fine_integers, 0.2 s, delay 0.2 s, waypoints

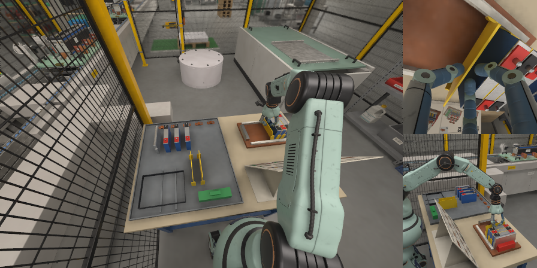R 566 -295 102, -1 -26 -97, 0 -97 26, 18, tips 0 -18 147, 14 9 146, -14 9 146. Base. Camera 44 200 705, 63 -9 -77, -14 -99 0
56581,-29460,10237,28814,16,-101,1825,0,-1795,14684,1427,853,14627,-1440,864,14611,0,0,0

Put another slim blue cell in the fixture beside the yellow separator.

56581,-29460,10637,28294,26,-201,1900,0,-1785,14585,1481,865,14648,-1401,946,14637,-83,-45,3
